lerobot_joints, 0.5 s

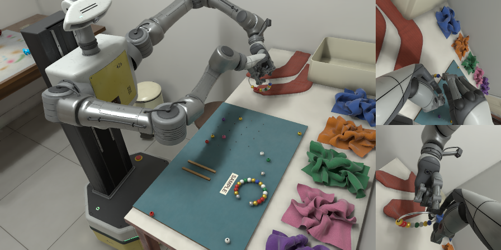R joints 88 11 -74 90 28 -55 49, 645 301 125, 49 16 -85, 42 82 40, 10, tips 17 32 122, 18 70 123, 6 47 78, -11 44 70. L joints 82 95 -83 110 142 -41 80, 604 308 139, 1 -98 -17, -58 -14 80, 1, tips 17 -39 134, 17 -63 135, 7 -49 68, -11 -47 60. Torso joints 514. Camera 888 -717 786, -41 64 -65, 89 45 -11
{"right_j1.pos": 87.7, "right_j2.pos": 11.1, "right_j3.pos": -73.6, "right_j4.pos": 89.7, "right_j5.pos": 27.7, "right_j6.pos": -55.3, "right_j7.pos": 49.0, "right_grip.pos": 10, "right_thumb_x.pos": 16.6, "right_thumb_y.pos": 32.0, "right_thumb_z.pos": 122.3, "right_index_x.pos": 18.1, "right_index_y.pos": 69.7, "right_index_z.pos": 123.4, "right_middle_x.pos": 6.5, "right_middle_y.pos": 47.2, "right_middle_z.pos": 77.8, "right_ring_x.pos": -11.0, "right_ring_y.pos": 43.7, "right_ring_z.pos": 69.6, "left_j1.pos": 82.4, "left_j2.pos": 94.8, "left_j3.pos": -82.7, "left_j4.pos": 109.7, "left_j5.pos": 142.0, "left_j6.pos": -41.3, "left_j7.pos": 80.1, "left_grip.pos": 1, "left_thumb_x.pos": 16.6, "left_thumb_y.pos": -38.6, "left_thumb_z.pos": 134.0, "left_index_x.pos": 17.2, "left_index_y.pos": -63.1, "left_index_z.pos": 135.4, "left_middle_x.pos": 7.1, "left_middle_y.pos": -49.1, "left_middle_z.pos": 67.5, "left_ring_x.pos": -11.1, "left_ring_y.pos": -46.9, "left_ring_z.pos": 60.4, "t1.pos": 513.5}

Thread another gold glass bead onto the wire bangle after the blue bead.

{"right_j1.pos": 85.3, "right_j2.pos": 20.5, "right_j3.pos": -72.3, "right_j4.pos": 102.9, "right_j5.pos": 32.1, "right_j6.pos": -62.2, "right_j7.pos": 51.6, "right_grip.pos": 10, "right_thumb_x.pos": 16.6, "right_thumb_y.pos": 31.8, "right_thumb_z.pos": 122.3, "right_index_x.pos": 18.1, "right_index_y.pos": 69.3, "right_index_z.pos": 123.3, "right_middle_x.pos": 6.5, "right_middle_y.pos": 47.2, "right_middle_z.pos": 79.8, "right_ring_x.pos": -11.2, "right_ring_y.pos": 43.8, "right_ring_z.pos": 70.3, "left_j1.pos": 82.5, "left_j2.pos": 94.8, "left_j3.pos": -82.6, "left_j4.pos": 109.6, "left_j5.pos": 142.1, "left_j6.pos": -41.5, "left_j7.pos": 80.2, "left_grip.pos": 0, "left_thumb_x.pos": 24.6, "left_thumb_y.pos": -53.6, "left_thumb_z.pos": 129.0, "left_index_x.pos": 20.0, "left_index_y.pos": -46.2, "left_index_z.pos": 128.4, "left_middle_x.pos": 7.0, "left_middle_y.pos": -49.2, "left_middle_z.pos": 67.5, "left_ring_x.pos": -11.1, "left_ring_y.pos": -47.0, "left_ring_z.pos": 60.4, "t1.pos": 511.9}
